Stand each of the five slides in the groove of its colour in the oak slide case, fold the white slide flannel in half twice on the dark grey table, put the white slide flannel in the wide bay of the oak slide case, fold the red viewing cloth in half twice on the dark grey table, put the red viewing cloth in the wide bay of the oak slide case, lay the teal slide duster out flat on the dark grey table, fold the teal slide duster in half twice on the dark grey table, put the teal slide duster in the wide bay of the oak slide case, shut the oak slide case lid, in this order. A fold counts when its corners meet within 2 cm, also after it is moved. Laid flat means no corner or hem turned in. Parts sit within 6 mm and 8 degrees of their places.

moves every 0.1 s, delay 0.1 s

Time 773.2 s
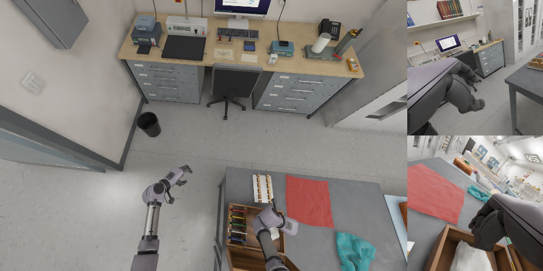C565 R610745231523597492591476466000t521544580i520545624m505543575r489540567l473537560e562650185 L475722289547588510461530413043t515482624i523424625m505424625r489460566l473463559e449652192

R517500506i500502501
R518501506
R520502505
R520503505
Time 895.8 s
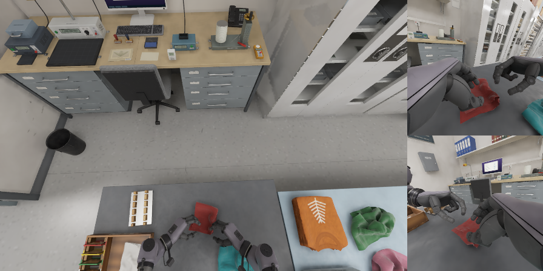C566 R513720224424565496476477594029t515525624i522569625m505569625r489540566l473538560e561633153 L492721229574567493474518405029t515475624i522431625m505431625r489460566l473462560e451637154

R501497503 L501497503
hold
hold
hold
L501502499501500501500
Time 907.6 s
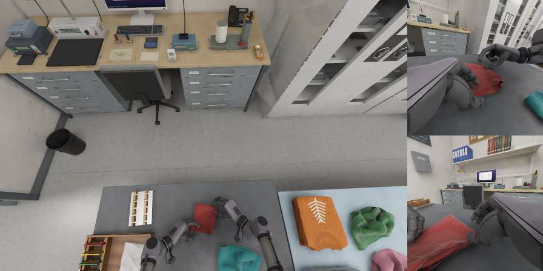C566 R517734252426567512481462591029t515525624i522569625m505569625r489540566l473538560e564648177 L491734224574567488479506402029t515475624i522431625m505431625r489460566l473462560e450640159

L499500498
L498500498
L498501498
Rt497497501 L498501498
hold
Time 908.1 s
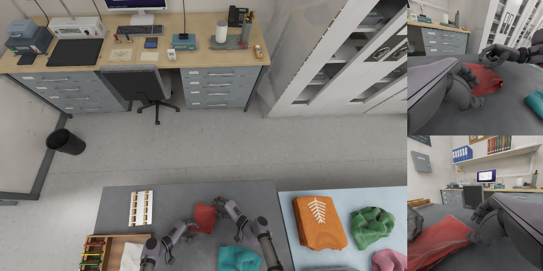C566 R517734252426567512481462591028t516526624i522569625m505569625r489540566l473538560e564648177 L490734224574567488479506402029t515475624i522431625m505431625r489460566l473462560e450640158

R499501500t497496501 L498500498
L497500498m500502500
Rt496496500 L497501498
Rt496496500 L498501498
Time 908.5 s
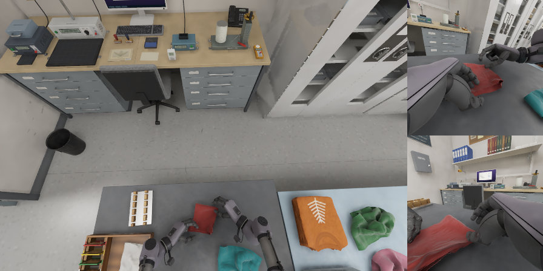C566 R517734252426567512481462591028t516526625i522569625m505569625r489540566l473538560e564648177 L489734223574567488479506402029t515475624i522431625m505431625r489460566l473462560e449640158

L498501498
Rt496496500 L497501498
L497501497m500503499
hold
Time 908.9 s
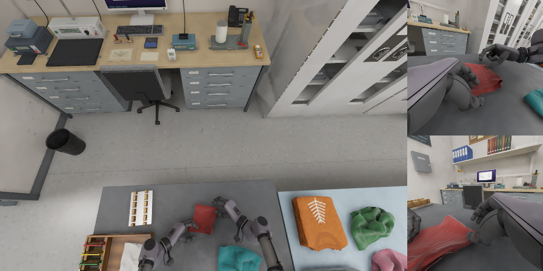C566 R517734252426567512481462591029t516525624i522569625m505569625r489540566l473538560e564648177 L489734223574567489479506402030t515475624i522431625m505430626r489460566l473462560e448640158

L498501497
L498501498m500504499
Rt495496500
hold
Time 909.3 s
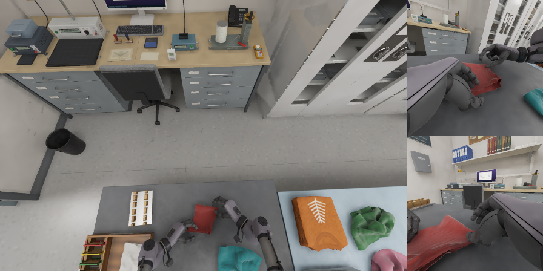C566 R517734252426567512481462591029t515525624i522569625m505569625r489540566l473538560e564648177 L488734223574567488479506402030t515475624i522431625m505430626r489460566l473462560e448640158

hold
Lm500505498
hold
L499500499
hold
L500499499
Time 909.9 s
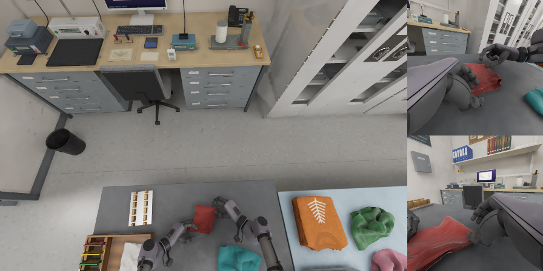C566 R517734252426567512481462591029t515525624i522569625m505569625r489540566l473538560e564648177 L488734222574567488479506402028t515475624i522431625m505433624r489460566l473462560e448640157

Rt495495501 L500498499m500501500
L500498499
Lm500498501
L499500499m500497501
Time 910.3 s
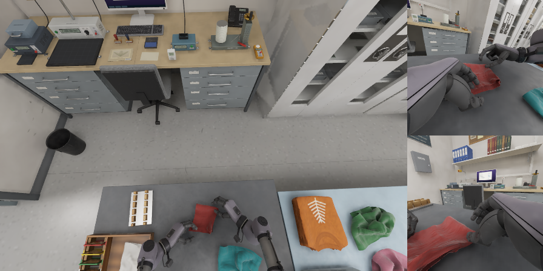C566 R517733252426567512481462591029t515525625i522569625m505569625r489540566l473538560e564648177 L488733222574567488479506402028t515475624i522431625m505434624r489460566l473462560e448639157

hold
Rt496495500 L499500499
L499500499
hold
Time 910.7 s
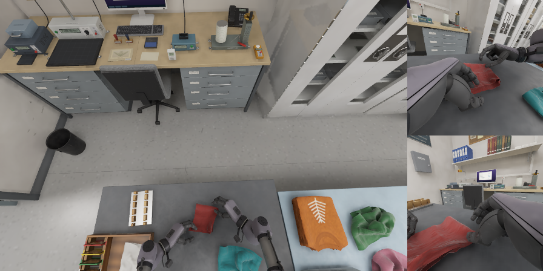C566 R517734252426567512481463591029t515525625i522569625m505569625r489540566l473538560e564648177 L488733222574567488479506402029t515475624i522431625m505432625r489460566l473462560e447639157

L499500499
L499500499
L499500498
hold
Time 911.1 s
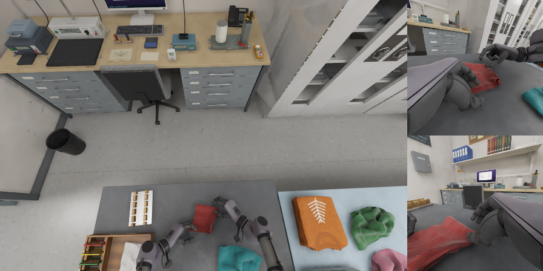C566 R517734252426567512481463591029t515525624i522569625m505569625r489540566l473538560e564648177 L487733221574567488479506402029t515475624i522431625m505432625r489460566l473462560e447639156

L499500499
L499500499
hold
hold
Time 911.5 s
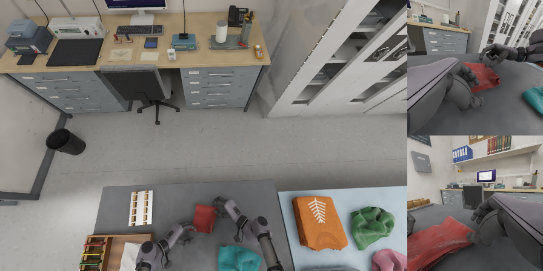C566 R517734252426567512481463591029t515525624i522569625m505569625r489540566l473538560e564648177 L487733221574567488479506402029t515475624i522431625m505432625r489460566l473462560e447639156

hold
R500500500 L500497500501501500500
R500498500t496494501 L500494500502501500500
R500497500 L500492499503500501500
R500496499t498496500 L500492499504500501500
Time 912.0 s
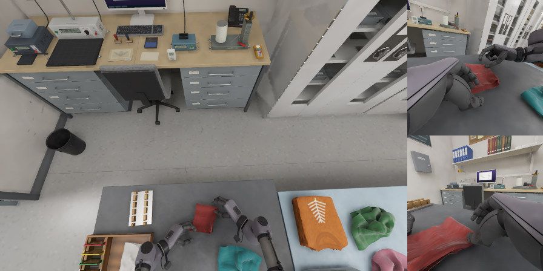C566 R517733252427567512481462591031t513523625i522569625m505569625r489540566l473538560e564648176 L487732221573567489478508403029t515475624i522431625m505432625r489460566l473462560e446638155

R500495499t499498500 L501492499504501500500
R500494500 L500492501504501500500
R500494500t502503500 L501493501505501501500
R500493500t503504499 L502493502505501501500
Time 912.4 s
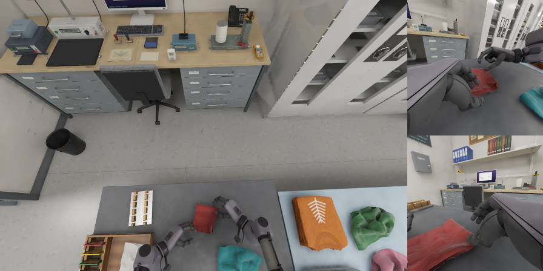C566 R517731252427567512481462591034t512520625i522569625m505569625r489540566l473538560e564647174 L487728221573568492477513403029t515475624i522431625m505432625r489460566l473462560e446636153

R500493500 L503493504505501500500
R499493500t501502500 L503494506505501500500
R499494499 L504494507505501501500
R500494498 L505494508505501501500
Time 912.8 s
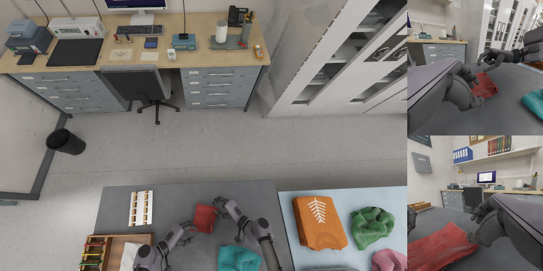C566 R517728252427567512481462591030t515524624i522569625m505569625r489540566l473538560e564646172 L488726223572570497476520405029t515475624i522431625m505432625r489460566l473462560e447636152

R501494498 L506495508505500500500
R500494498 L506496509505500500500
R500495497 L506497509504501501500
R500495497 L505497509504501501500
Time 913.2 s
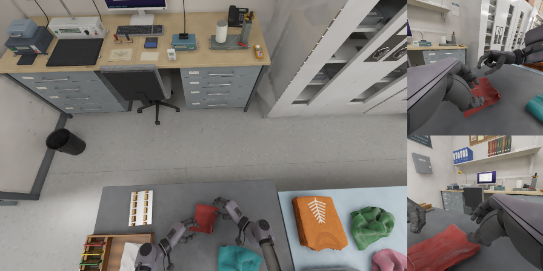C566 R517725251427567512481462591030t515524625i522569625m505569625r489540566l473538560e563645170 L490723227571570501475527407029t515475624i522431625m505432625r489460566l473462560e449636152

R501496498 L505498508503501500500
R500497499 L504499507502501500500
R500498499 L503500504502500500500
hold
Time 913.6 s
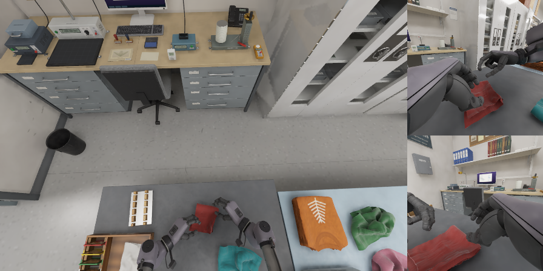C566 R517723250427567512481462591030t515524625i522569625m505569625r489540566l473538560e563644168 L492723230571571503473531409029t515475624i522431625m505432625r489460566l473462560e451637154

hold
hold
L499495505499500500500
L498490509498499500500
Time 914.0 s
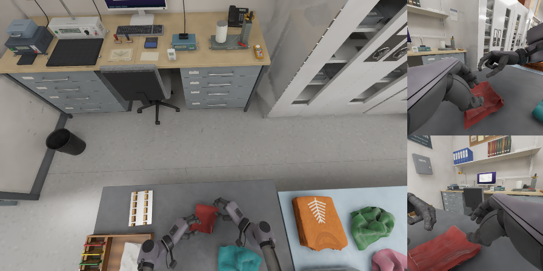C566 R517723250427567512481462591030t515524625i522569625m505569625r489540566l473538560e563644167 L493723230571571504474531409029t515475624i522431625m505432625r489460566l473462560e451637154

L497488513497498499500
L497487514496498499500
L497487517496499499500
L497487518496498499500
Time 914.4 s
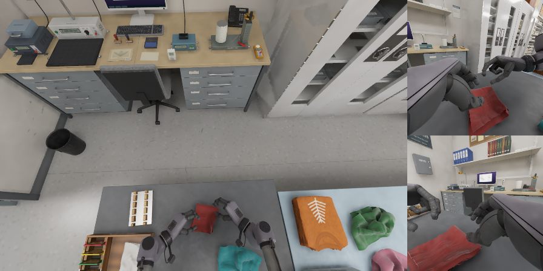C566 R517723250427567512481462591030t515524625i522569625m505569625r489540566l473538560e563644167 L491718235571570502476528407029t515475624i522431625m505432625r489460566l473462560e452637154

L496489520496498499500
L495491521496498499500
L495492523496498499500
L495492523496498499500
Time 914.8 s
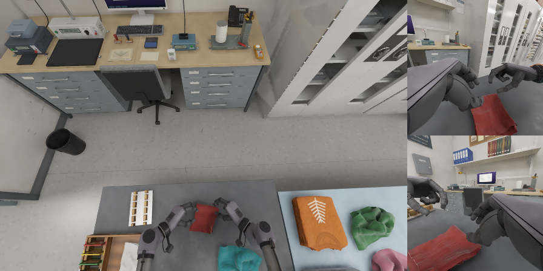C566 R517723250427567512481462591030t515524625i522569625m505569625r489540566l473538560e563644167 L489713244573569499479521405029t515475624i522431625m505432625r489460566l473462560e453639156

L495493524496498499500
L494494524496498500500
L494495524496498500500
L495496523496498499500
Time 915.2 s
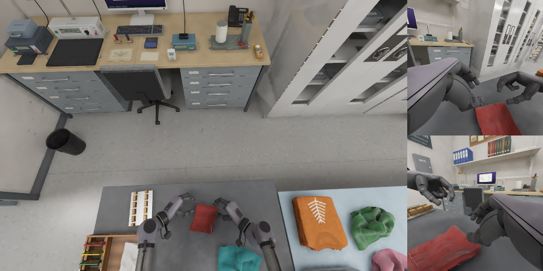C566 R517723250427567512481462591030t515524625i522569625m505569625r489540566l473538560e563644167 L487710255573568497482516403029t515475624i522431625m505432625r489460566l473462560e454642162

L495497521497498499500
L495498520497498500500
L495499518497498500500
L496499515497498499500
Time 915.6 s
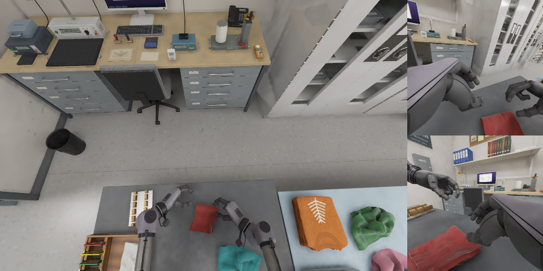C566 R517723250427567512481462591030t515524625i522569625m505569625r489540566l473538560e563644167 L485709264574567496485511402029t515475624i522431625m505432625r489460566l473462560e453646168

L498500508
L500500503500500500500
hold
hold
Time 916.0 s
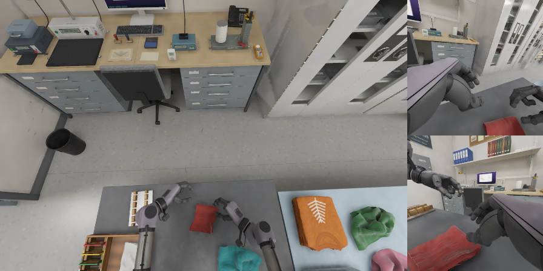C566 R517723250427567512481462591030t515524625i522569625m505569625r489540566l473538560e563644167 L484708267575566495486509401029t515475624i522431625m505432625r489460566l473462560e453647172

Rt502508500i501506500m500506500
Rt502511500i501510501m500508501
Ri501510501m500510502
Ri501510501m500510502
Ri501509500m500510501
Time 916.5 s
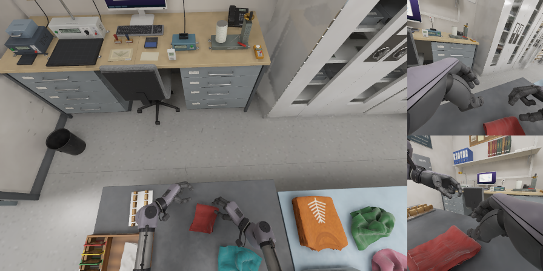C566 R517723250427567512481462591029t516533625i523577626m505575626r489540566l473538560e563644167 L484708267575566495486509401029t515475624i522431625m505432625r489460566l473462560e453647172

Ri501508500m500510501
Ri501506500m500510500
Rm500509500
Ri500503500m500508499
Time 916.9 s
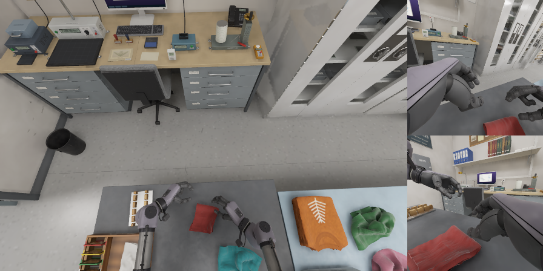C566 R517723250427567512481462591039t517535625i524589627m505590628r489540566l473538560e563644167 L484708267575566496486509401029t515475624i522431625m505432625r489460566l473462560e453647172

Ri500503500m500507499
Rm500507498
Ri500503500m500506498
hold
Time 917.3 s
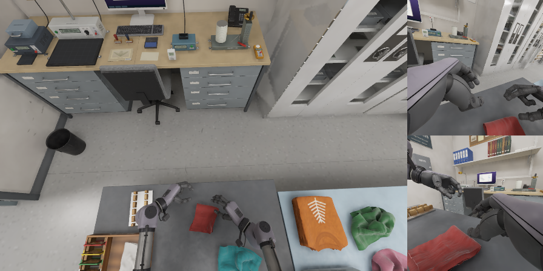C566 R517723250427567512481462591046t517535625i525592627m505600626r489540566l473538560e563644167 L484708267575566496486509401029t515475624i522431625m505432625r489460566l473462560e453647172

R500496500i500503500e500495500 L500495500e500495500
R500489500i500503500e500489500 L500488500e500488500
R500485500i500503500e500484500 L500485500e500484500
R500487500i500504499e500487501 L500487500e500486500
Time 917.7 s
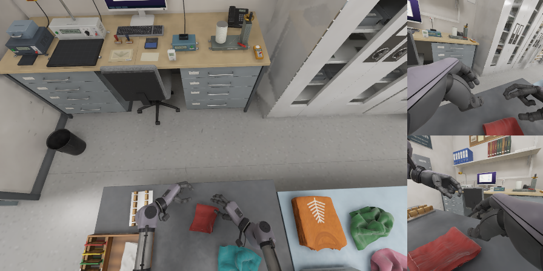C566 R517722246426567512480462590050t517535625i525596627m505604625r489540566l473538560e564642164 L484707263575566496486509401029t515475624i522431625m505432625r489460566l473462560e453646168

R500494500i500505499
hold
Ri500503499
hold
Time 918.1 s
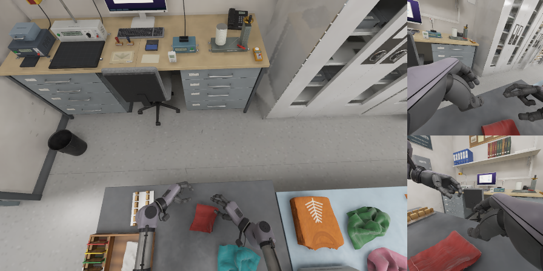C565 R518724246427567512481462591053t517535625i526602625m505604625r489540566l473538560e564644164 L485709264575566495486509401029t515475624i522431625m505432625r489460566l473462560e454648169

hold
Ri500504499
hold
R501500500i500503499 B500501500
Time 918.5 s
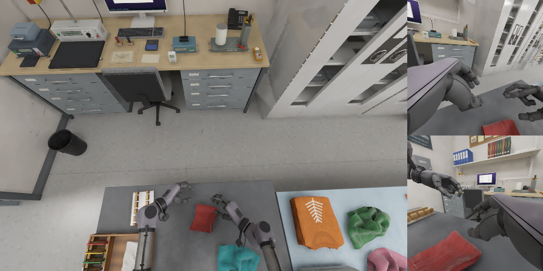C565 R518724246427567512481462591052t517535625i525601626m505604625r489540566l473538560e564644164 L485709264575566495486509401029t515475624i522431625m505432625r489460566l473462560e454648169

R503500500 B500502500
R503500500 B500503500
R503500500 B501503500
R504500499 B501504500
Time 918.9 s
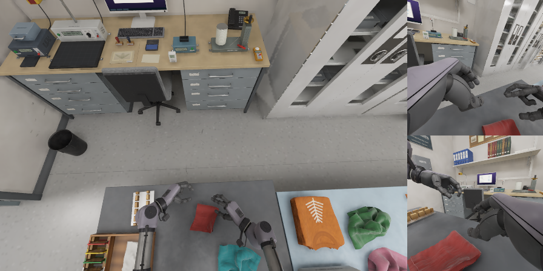C565 R519724246427567512481462591053t517535625i526602626m505604625r489540566l473538560e565644164 L485709264575566495486509401029t515475624i522431625m505432625r489460566l473462560e453648169

R505500500 B501505500
R506500499 B500506500
R507500499 B501507501
R508500499 B501507501
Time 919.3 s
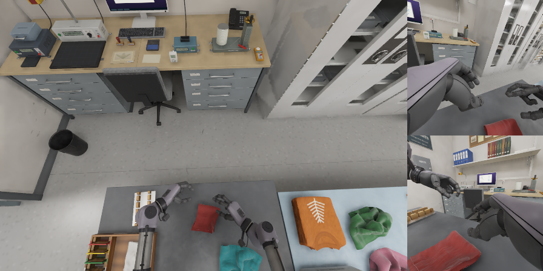C566 R516723245426567512480462590053t517535625i526602626m505604625r489540566l473538560e563643164 L480708263575566496486509401029t515475624i522431625m505432625r489460566l473462560e449647167

R507500500 B501508500
R509500499 B501509500
R509500499 B501510500
R510500499 B501510500
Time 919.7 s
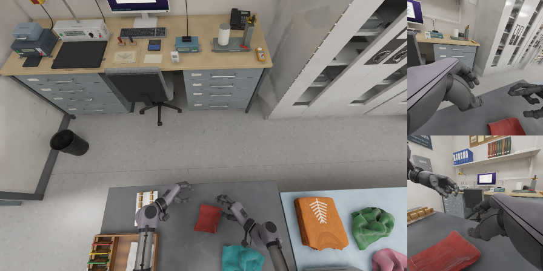C565 R520718250427567512481462591053t517535625i526602626m505604625r489540566l473538560e566637169 L482702268575566495486509401029t515475624i522431625m505432625r489460566l473462560e449641173

R511500499 B501510500
R512500499 B502511501
R511500499 B502512501
R512500499 B502512500
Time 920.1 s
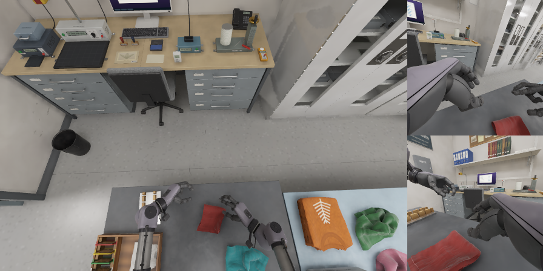C565 R528721250427567512481462591053t517535625i526602626m505604625r489540566l473538560e574639169 L484705268575566495486509401029t515475624i522431625m505432625r489460566l473462560e452645173

R513500498 B501513500
R515500499 B501513500
R513500499 B502514500
R514500499 B502515501
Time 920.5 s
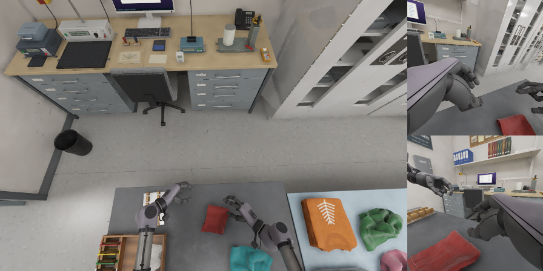C566 R531718246427567512480462590053t517535625i526602626m505604625r489540566l473538560e577636167 L481703265575566496486509401029t515475624i522431625m505432625r489460566l473462560e450642169

R514500499 B502515501
R516500498 B502515500
R516500498 B502515500
R516500499 L500500500 B502516501
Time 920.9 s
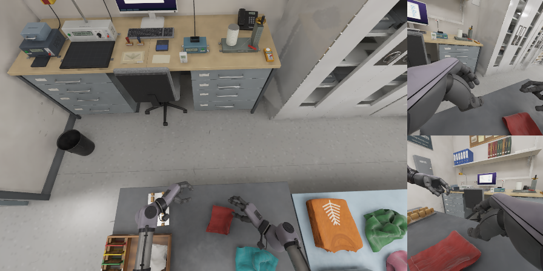C566 R539722246427567512480462591053t517535625i526602626m505604625r489540566l473538560e585638168 L483707265575566496486509401029t515475624i522431625m505432625r489460566l473462560e452646170

R517500498 B502517501
R516500499 B502517500
R517500498 B502517500
R517500498 B502517500
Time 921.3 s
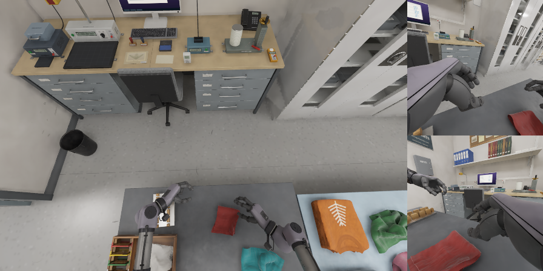C566 R543717243427567512481462591053t517535625i526602626m505604625r489540566l473538560e587632168 L480702263575567496486509401029t515475624i522431625m505432625r489460566l473462560e449641168

R517500498 B503516501
R518500499 B503517501
R518500499 B502518501
R517501498 B502518500
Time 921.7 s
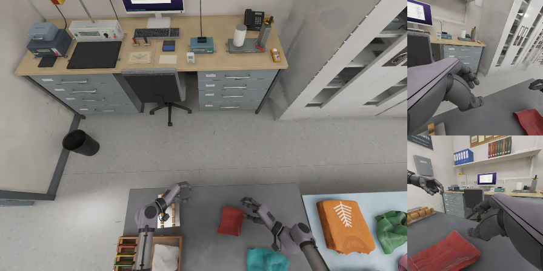C566 R551721247427567513481462591053t517535625i526602626m505604625r489540566l473538560e592635174 L480706268575566495485509402029t515475624i522431625m505432625r489460566l473462560e448645173

R518501497 B502517500
R519500499 B502517500
R517500498 B502517501
R517500498 B503518501
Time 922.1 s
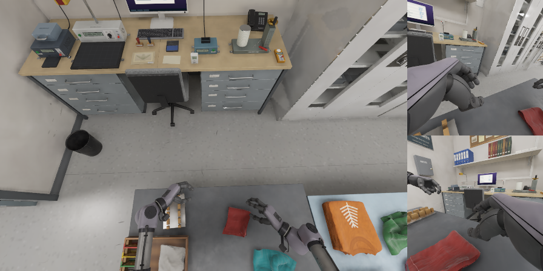C566 R562721243427567512480462590053t517535625i526602626m505604625r489540566l473538560e601632173 L484706264575566496486509401029t515475624i522431625m505432625r489460566l473462560e452645169

R517500499 B503518500
R518500499 B502517500
R518500498 B502517500
R517500498 B502517501
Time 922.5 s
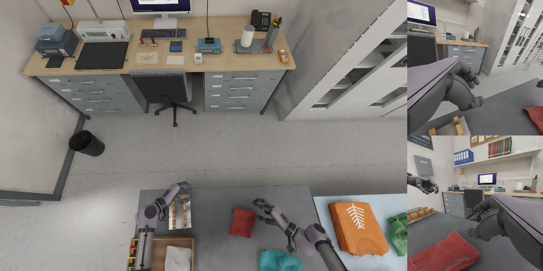C565 R564723243427567512481462591053t517535625i526602626m505604625r489540566l473538560e598633176 L478708266575567496486509401029t515475624i522431625m505432625r489460566l473462560e446647170

R516500499 B502517501
R516500498 B502516501
R516500497 B502515500
R516500499 B502516500
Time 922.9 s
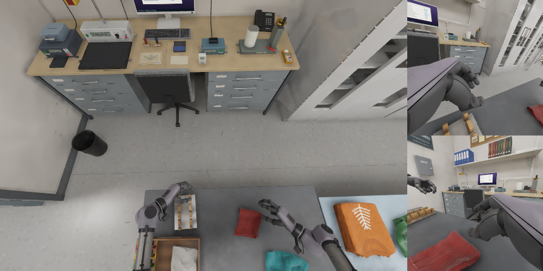C565 R576721243427567513481462591053t517535625i526602626m505604625r489540566l473538560e606630179 L483706266575566495486509401029t515475624i522431625m505432625r489460566l473462560e451645171

R516500499 B502516500
R514500499 B502515501
R515500498 B502514501
R515500498 B502514500
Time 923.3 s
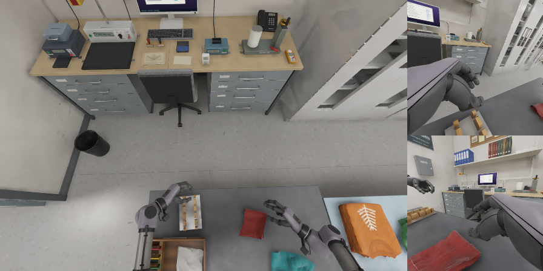C565 R583721243427567512481462591053t517535625i526602626m505604625r489540566l473538560e609629184 L483706268575567495486509401029t515475624i522431625m505432625r489460566l473462560e451645172

R513501499 B502514500
R513500499 B502513500
R512500499 B501512500
R513500499 B501512500
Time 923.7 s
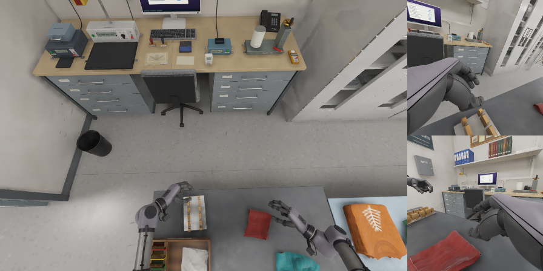C566 R587724244427567513482462591053t517535625i526602626m505604625r489540566l473538560e608633187 L481709269574567495485509402029t515475624i522431625m505432625r489460566l473462560e449648174

R512500498 B501512501
R510500499 B502511501
R511500499 B502510500
R510500499 B501509500
